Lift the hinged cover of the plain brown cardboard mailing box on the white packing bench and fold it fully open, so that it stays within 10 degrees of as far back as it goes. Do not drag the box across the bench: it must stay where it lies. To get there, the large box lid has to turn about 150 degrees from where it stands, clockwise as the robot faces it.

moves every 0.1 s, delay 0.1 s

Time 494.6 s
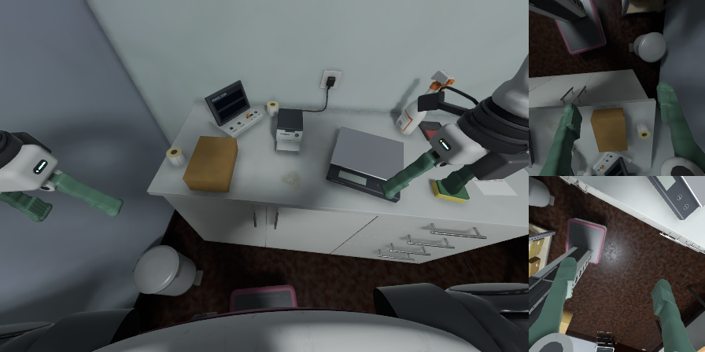C555 R573569291500600500600500507100e612502248 L429569281500600500400500493100e397502232

hold
R500502500 L500502500
R500506500e500506500 L500506500e500506500
R500511500e500513500 L500511500e500513499
R500516500e500518499 L500516500e500518499
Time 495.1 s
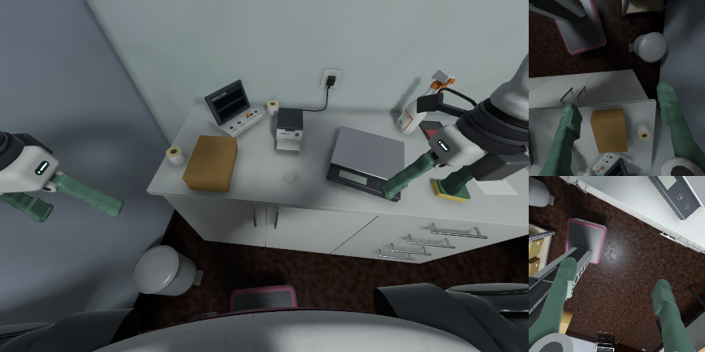C555 R573569291500600500600500507100e612502248 L429569281500600500400500493100e397502232

R500521500e500520500 L500521500e500520500
R500526500e500521502 L500526500e500521502
R500525500e500521502 L500525500e500521502
R500521500e500520500 L500521500e500520500
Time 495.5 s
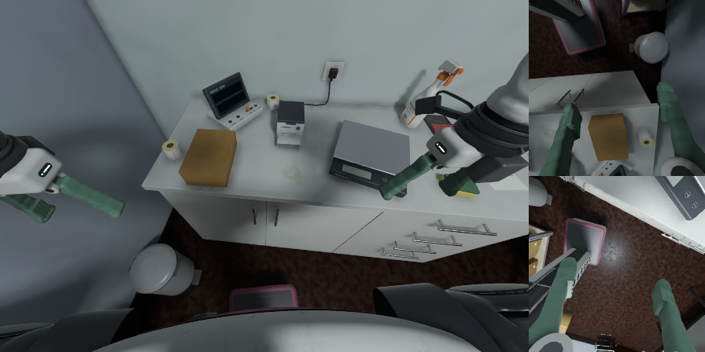C555 R573571291500600500600500508100e612501248 L429571281500600500400500493100e397501232

R500519500e500520500 L500519500e500520500
R500520500e500520500 L500520500e500520500
R500519500e500520500 L500519500e500520500
R500519500e500520500 L500519500e500520500
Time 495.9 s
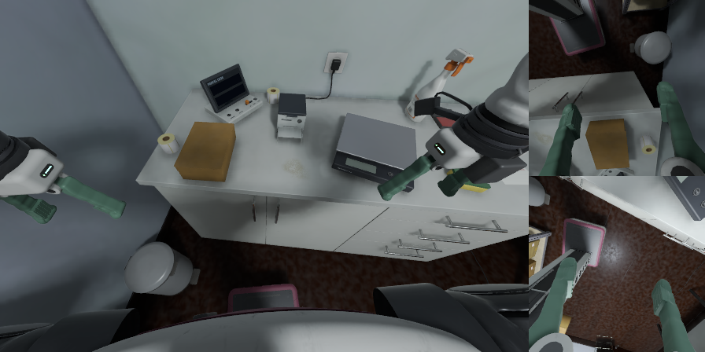C555 R573571291500600500600500508100e612501248 L429571281500600500400500493100e397501233

R500519500e500520500 L500519500e500520500
R500520500e500520500 L500520500e500520500
R500519500e500520500 L500520500e500520500
R500519500e500520500 L500519500e500520500
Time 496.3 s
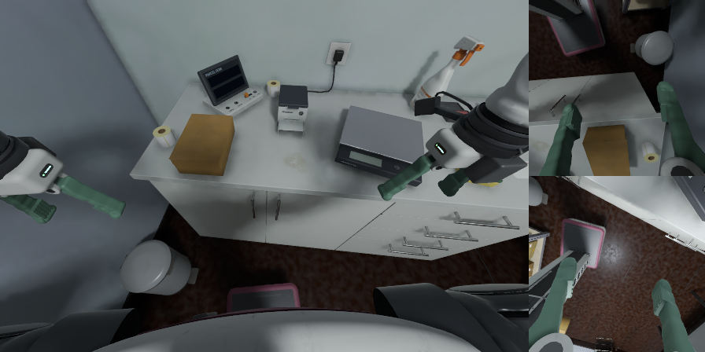C555 R573571291500600500600500508100e612501248 L429571281500600500400500493100e397501232

R500519500e500520500 L500519500e500520500
R500520500e500520500 L500519500e500520500
R500520500e500520500 L500520500e500520500
R500519500e500520500 L500519500e500520500
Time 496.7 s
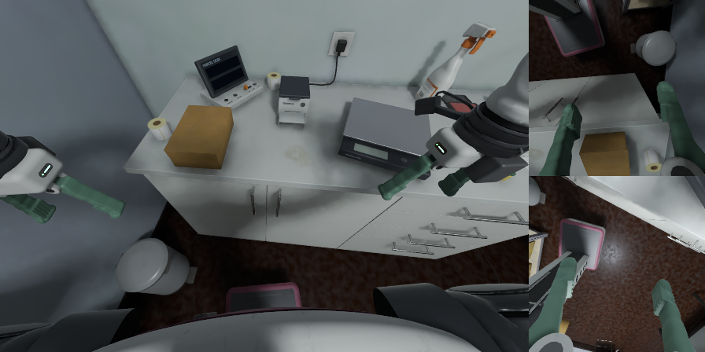C555 R573571291500600500600500507100e612502248 L429571281500600500400500493100e397502232

R500515500e500519498 L500515500e500519499
R500510500e499515498 L500510500e501515498
hold
hold
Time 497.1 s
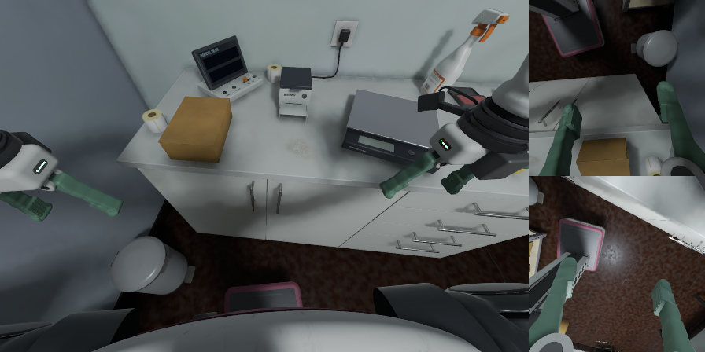C555 R573568291500600500600500507100e612502248 L429569281500600500400500493100e397502232

hold
hold
hold
L502503502501496498482
L504506504503492496500
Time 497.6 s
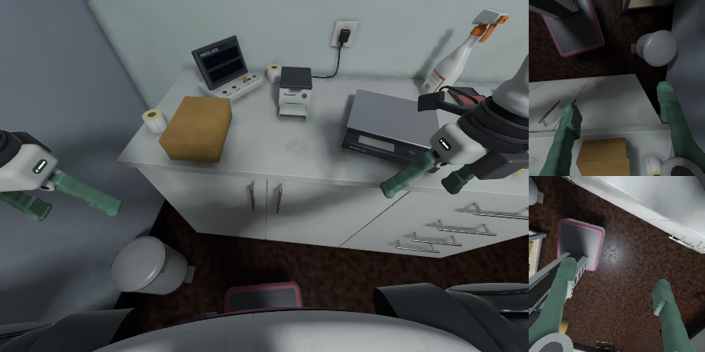C555 R573569291500600500600500507100e612502248 L429569281501600500400501492100e397502232

L506508507504488494500
L508508509505485492500
L509508510505484491500
L510508510505484490500
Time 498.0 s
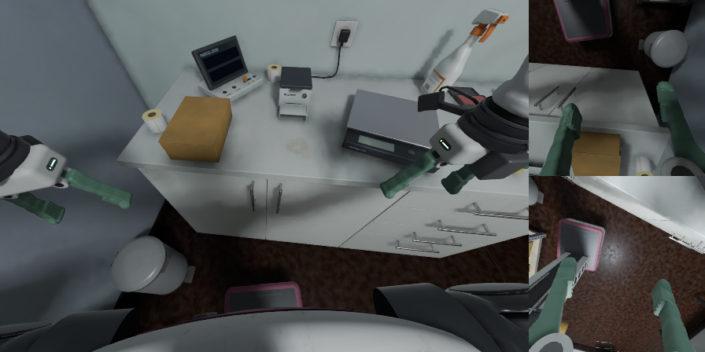C555 R573569291500600500600500507100e612502248 L432572284508599506404510475098e393507232

L510508509504484490500
L509507510503485490500
L510506510503485490500
L510506511503484490500
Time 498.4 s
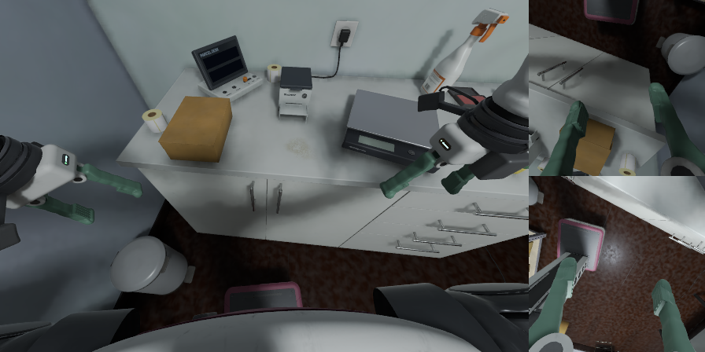C555 R573569291500600500600500507100e612502248 L436576288521596516415526454082e388516233

L510506511503485489500
L510505511503485489500
L509504512503485489500
L509504512503485489500
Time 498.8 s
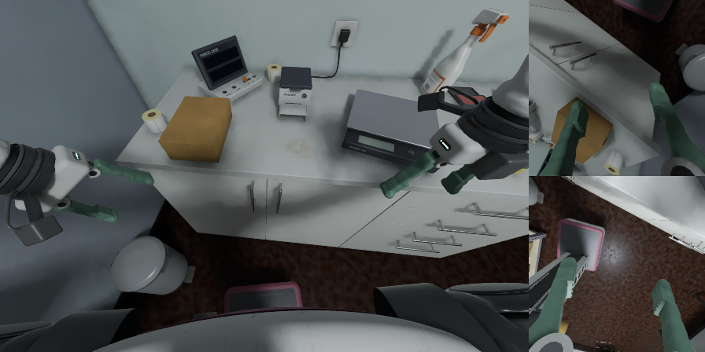C555 R573569291500600500600500507100e612502248 L441578294532590528437543435082e383527234

L509503512503485489500e496521502
L509502512502485489500e493525504
L509502513502485488500e495522503
L508501513502486488500e496519502
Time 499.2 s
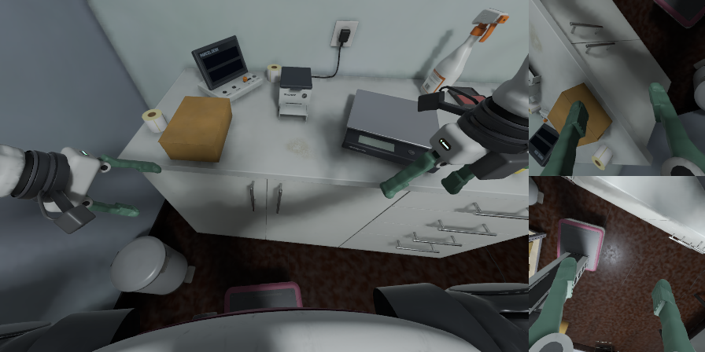C555 R573569291500600500600500507100e612502248 L445579299540583540462554425082e381537236

L507500513502486488500e497518502
L507500514502486487500e497519502
L506500514502487487500e498519502
L505499514502487487500
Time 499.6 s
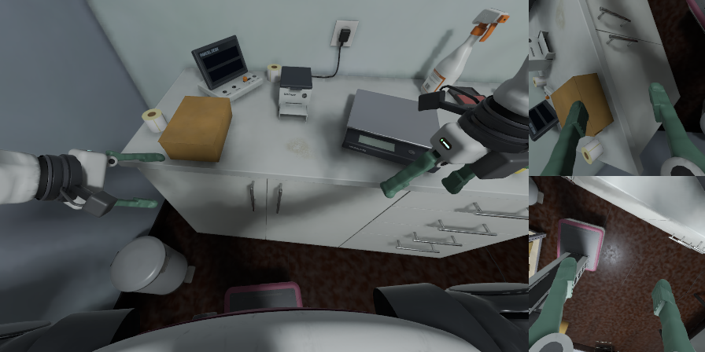C555 R573568291500600500600500507100e612502248 L448579304545574550487561422082e380543237

L505499514502487487500
L504498514502487486500
L503497514501487486500
L502497514501488486500
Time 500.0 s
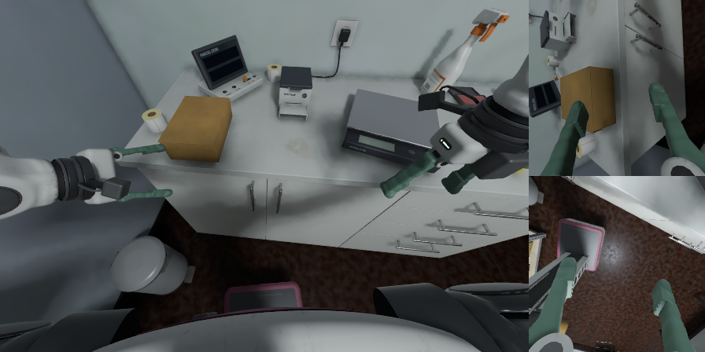C555 R573569291500600500600500507100e612502248 L450579312548561563519562424082e380554238

L501497515501488485500
L500497515501488485500
L499496514501488485500
L498496514501489485500
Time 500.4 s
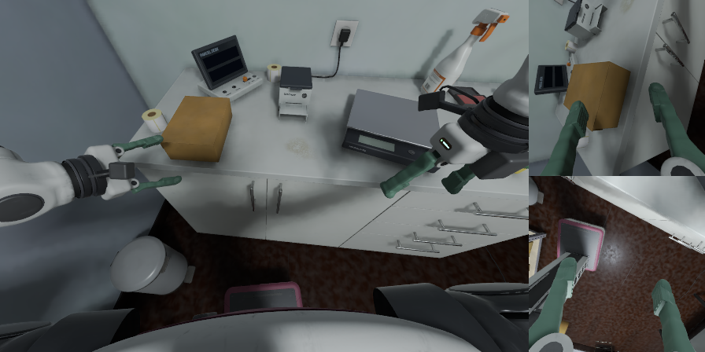C555 R573569291500600500600500507100e612502248 L451578317549551571543557430082e380560239

L498497514502489485500
L497497515502489485500
L495496515501490484500
L495496515501490484500
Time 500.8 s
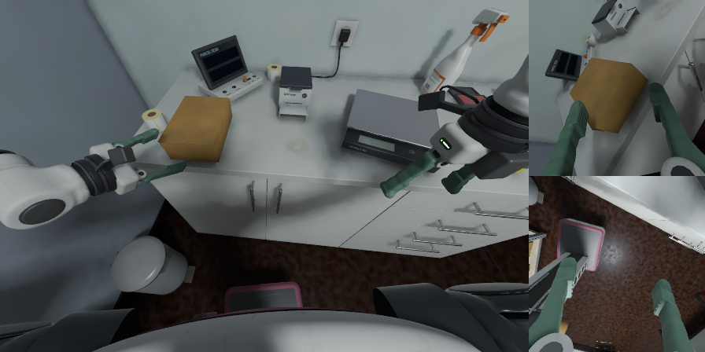C555 R573569291500600500600500508100e612502248 L449576325546536581569543442082e382568239

L494497514501490484500
L493496514501491484500
L492497514500491484500
L491498515501491483500
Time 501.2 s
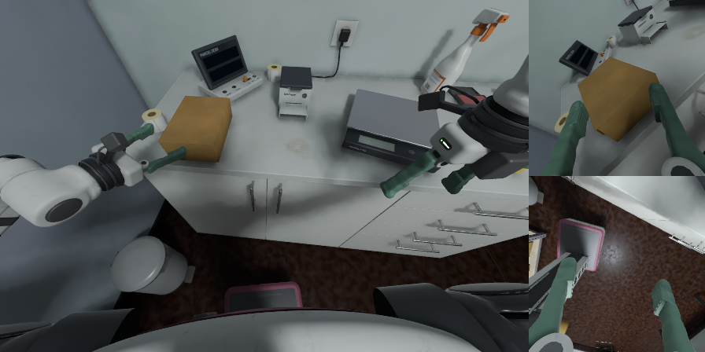C555 R573569291500600500600500508100e612502248 L447575331542525587584526452082e384573240

L490499515501491483500
L490499514500492483500
L489499514500492483500
L489500514501492483500
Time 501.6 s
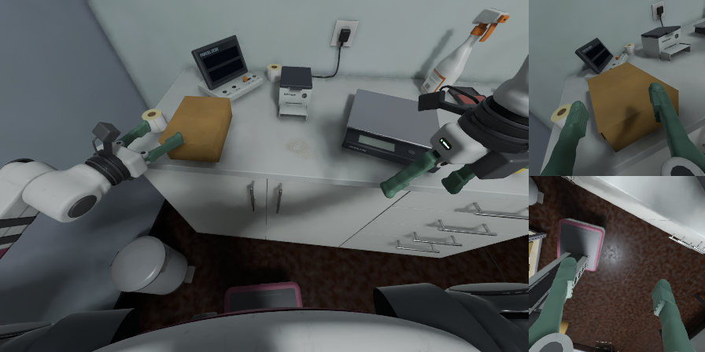C555 R573569291500600500600500507100e612502248 L442574338534513593594500465082e387581241

L488501514501493483500
L488502513501493482500
L487503513500493482500
L488504512500494483500
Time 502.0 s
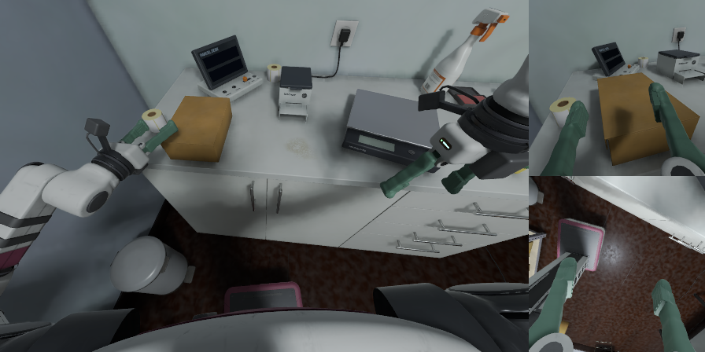C555 R573569291500600500600500507100e612502248 L437574343527505596594477475082e390585242

L490504509500495486500
L493503507500496490500
hold
L499500501
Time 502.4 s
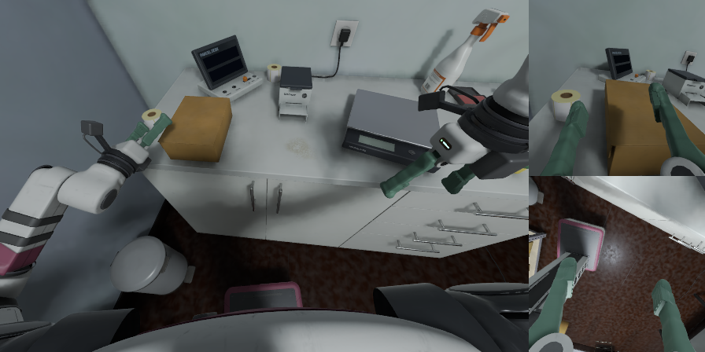C555 R573569291500600500600500508100e612502248 L433576348520499598588457482082e393590243

hold
hold
L495503496500499494500
L491508493500499489500
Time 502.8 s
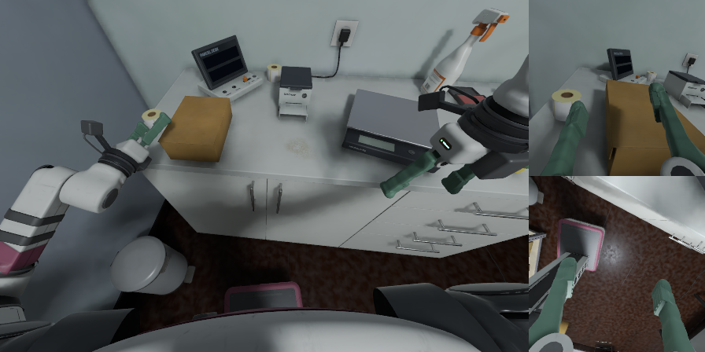C555 R573569291500600500600500507100e612502248 L432576347519499598587453483082e392589242

L499516493500499490500
L510524494500499493500
L515523497500499494500
L513518498500500495500
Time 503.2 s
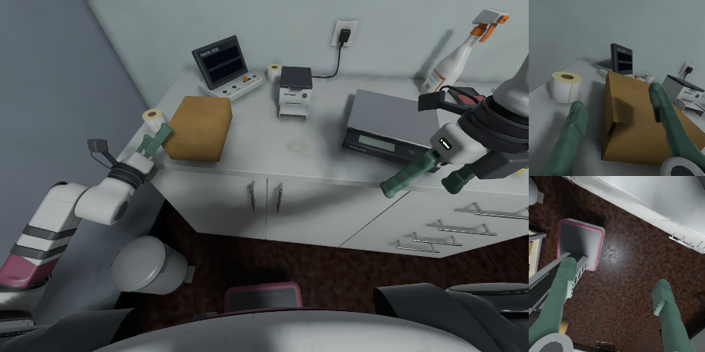C555 R573569291500600500600500507100e612502248 L434585345517496598580443484082e400599237

L509512499500500497500
L505506499
L502503499
hold
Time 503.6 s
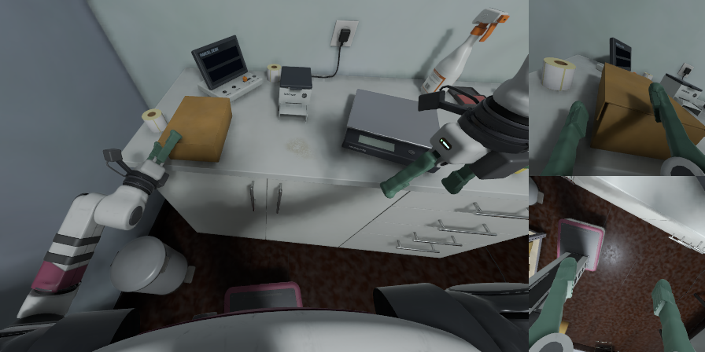C555 R573569291500600500600500507100e612502248 L437589345517495598579440484082e405604236

hold
L500500500499500500465
hold
hold
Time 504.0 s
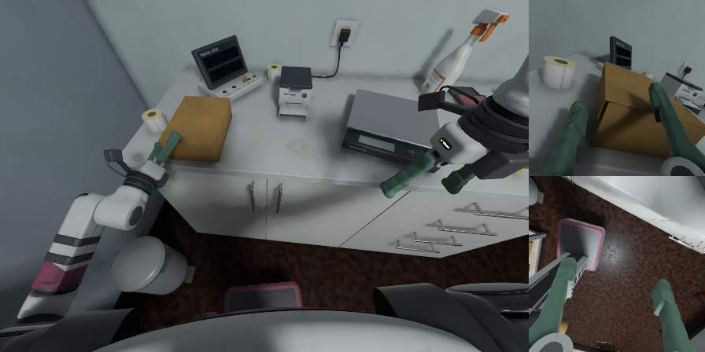C555 R573569291500600500600500508100e612502248 L437589345517496598579440484082e405604236

hold
hold
hold
L500500500
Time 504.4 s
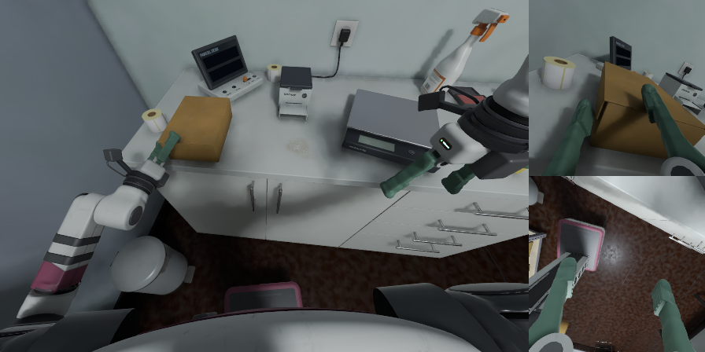C555 R573569291500600500600500507100e612502248 L437589345517496598579440484061e405604236

L499501500500500500500
hold
hold
L500501500
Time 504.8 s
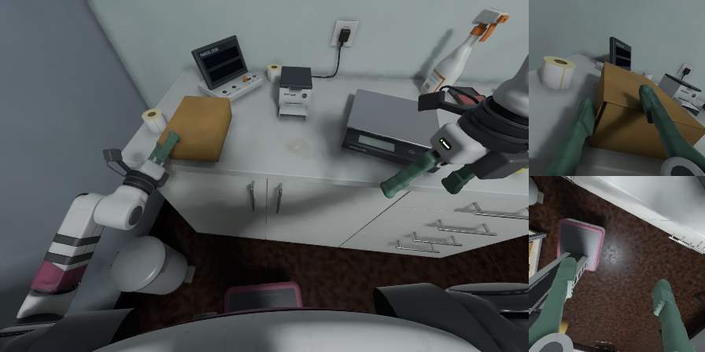C555 R573569291500600500600500508100e612502248 L437589345517496598578439484058e405604236

hold
hold
hold
L500500500501500506500
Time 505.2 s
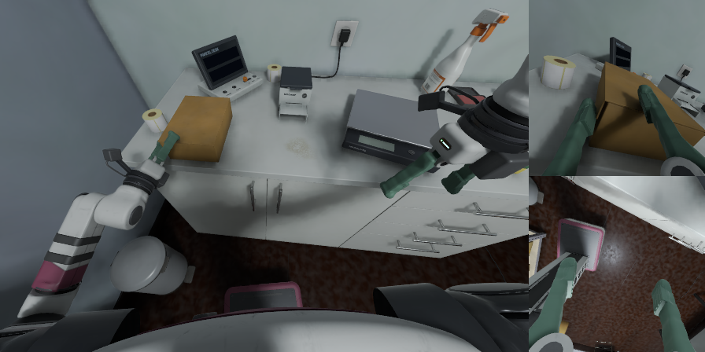C555 R573569291500600500600500507100e612502248 L437588345517496598577438484056e405604236

L499498500501500510500
L499492500501500515500
L498488500501499518500
L498493500501499514500
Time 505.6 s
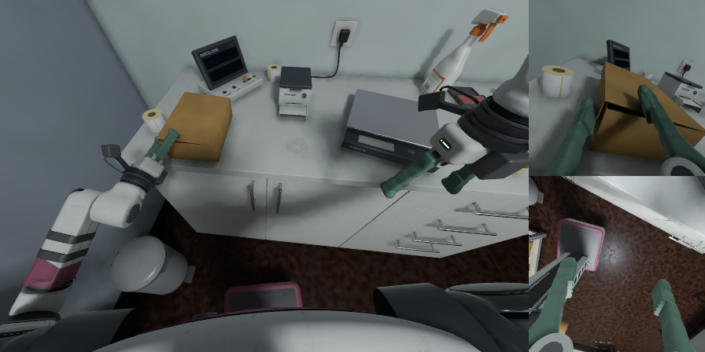C555 R573569292500600500600500507100e611502248 L437585345518496598583447483055e402602238

hold
hold
hold
L499497501500500511500
L500490500501500517500
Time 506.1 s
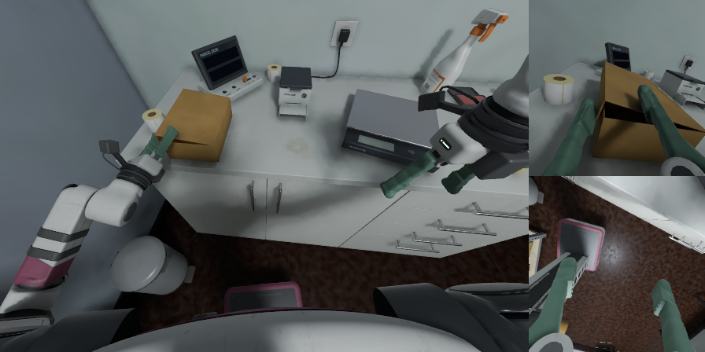C555 R573569292500600500600500507100e611502248 L437583345518496598586452483055e400600239

L501486500501499520500
L503485500501499522500
L504484500502500523500
L505485500502500522500
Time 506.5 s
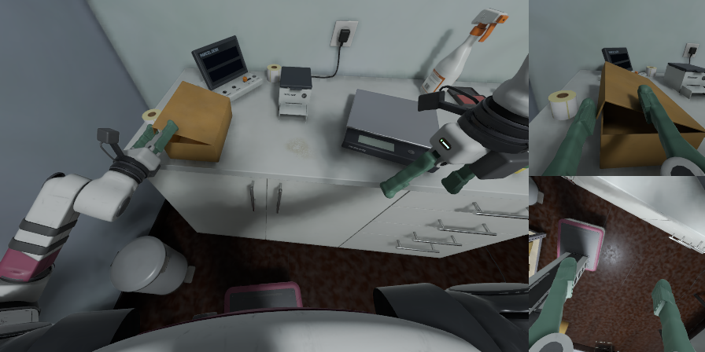C555 R573569292500600500600500508100e611502248 L439576345518500598594471483055e396594243

L506486500502499522500
L508487500502499522500
L509487500502500522500
L510488501502500522500
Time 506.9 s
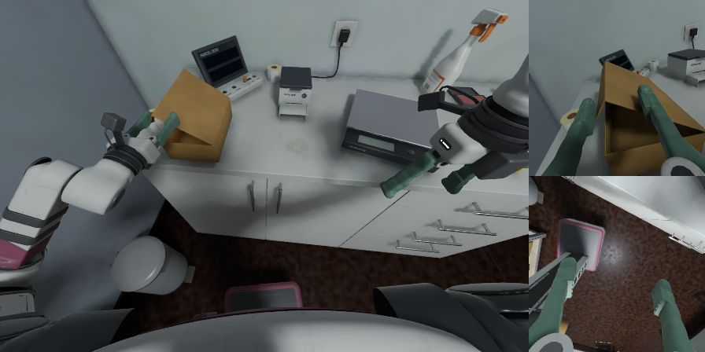C554 R573569292500600500600500507100e611502248 L443567344518502598598500482055e394589252

L510490501501500520500
L509493500501500517515
L505498501501500511500
R499500501
